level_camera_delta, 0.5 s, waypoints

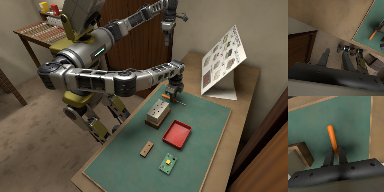R 130 643 655, 0 100 0, 56 0 83, 15. L 122 433 926, 0 100 0, -41 0 -91, 40. Base. Camera 668, -3 68 73, 100 5 0

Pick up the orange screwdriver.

R500476500500500500485 L497500490497500501501 B500500500
